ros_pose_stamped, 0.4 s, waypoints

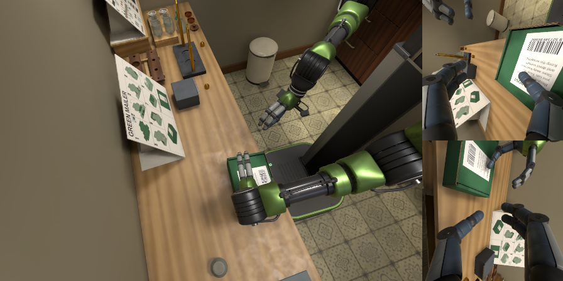R 360 -55 970, 77 35 -53, 48 22 85, 30, tips 0 -24 146, 12 23 147, -12 23 147. L 470 63 923, -25 -84 -48, -11 51 -85, 91, tips 0 55 145, 12 -53 147, -12 -53 147. Base. Camera 629 297 1619, -9 -47 -88, -97 25 -4
right_pose: {position: {x: 0.3598, y: -0.0554, z: 0.9699}, orientation: {x: 0.475, y: 0.735, z: 0.406, w: 0.264}}
right_gripper: {position: 0.0301}
right_thumb: {thumb_x: 0.0000, thumb_y: -0.0243, thumb_z: 0.1459}
right_index: {index_x: 0.0115, index_y: 0.0232, index_z: 0.1469}
right_middle: {middle_x: -0.0115, middle_y: 0.0227, middle_z: 0.1466}
left_pose: {position: {x: 0.4700, y: 0.0627, z: 0.9228}, orientation: {x: -0.013, y: -0.859, z: 0.493, w: 0.139}}
left_gripper: {position: 0.0910}
left_thumb: {thumb_x: 0.0000, thumb_y: 0.0553, thumb_z: 0.1453}
left_index: {index_x: 0.0115, index_y: -0.0527, index_z: 0.1471}
left_middle: {middle_x: -0.0115, middle_y: -0.0528, middle_z: 0.1471}
base: {forward: 0.0000, left: 0.0000, turn_left: 0.000}

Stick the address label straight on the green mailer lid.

right_pose: {position: {x: 0.3598, y: -0.0555, z: 0.9697}, orientation: {x: 0.475, y: 0.735, z: 0.406, w: 0.264}}
right_gripper: {position: 0.0303}
right_thumb: {thumb_x: 0.0000, thumb_y: -0.0247, thumb_z: 0.1460}
right_index: {index_x: 0.0115, index_y: 0.0238, index_z: 0.1468}
right_middle: {middle_x: -0.0115, middle_y: 0.0222, middle_z: 0.1470}
left_pose: {position: {x: 0.4604, y: 0.0636, z: 0.9045}, orientation: {x: -0.013, y: -0.858, z: 0.494, w: 0.140}}
left_gripper: {position: 0.0901}
left_thumb: {thumb_x: 0.0000, thumb_y: 0.0542, thumb_z: 0.1456}
left_index: {index_x: 0.0115, index_y: -0.0525, index_z: 0.1470}
left_middle: {middle_x: -0.0115, middle_y: -0.0533, middle_z: 0.1468}
base: {forward: -0.0001, left: 0.0000, turn_left: 0.000}
